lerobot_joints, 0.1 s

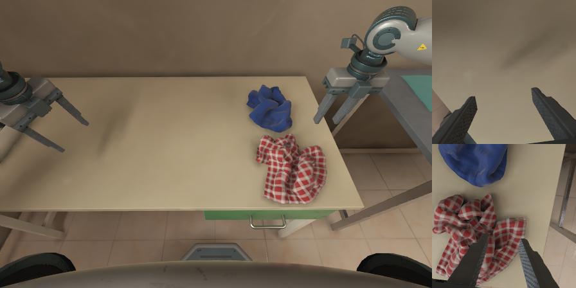R joints 98 62 -97 116 -87 88 -126, 529 -351 984, 0 0 -100, 0 -100 0, 50. L joints 61 78 -55 124 -93 93 -71, 472 433 978, 10 -4 -99, 91 -41 11, 90. Torso joints 709. Base. Head 0 55. Camera 126 -4 1423, 57 0 -82, 0 -100 0
{"right_j1.pos": 97.8, "right_j2.pos": 61.7, "right_j3.pos": -96.7, "right_j4.pos": 115.8, "right_j5.pos": -86.8, "right_j6.pos": 88.3, "right_j7.pos": -126.0, "right_grip.pos": 39, "left_j1.pos": 61.4, "left_j2.pos": 78.0, "left_j3.pos": -55.3, "left_j4.pos": 123.5, "left_j5.pos": -93.2, "left_j6.pos": 92.7, "left_j7.pos": -70.8, "left_grip.pos": 70, "t1.pos": 709.1, "forward.pos": 0.0, "left.pos": 0.0, "turn_left.pos": 0.0, "pan.pos": 0.1, "tilt.pos": 54.9}

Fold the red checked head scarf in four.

{"right_j1.pos": 97.8, "right_j2.pos": 61.3, "right_j3.pos": -96.8, "right_j4.pos": 115.8, "right_j5.pos": -86.8, "right_j6.pos": 88.4, "right_j7.pos": -125.7, "right_grip.pos": 39, "left_j1.pos": 61.2, "left_j2.pos": 78.2, "left_j3.pos": -55.3, "left_j4.pos": 123.2, "left_j5.pos": -93.2, "left_j6.pos": 92.4, "left_j7.pos": -71.3, "left_grip.pos": 70, "t1.pos": 709.1, "forward.pos": -1.6, "left.pos": -13.2, "turn_left.pos": 0.0, "pan.pos": 0.2, "tilt.pos": 54.9}
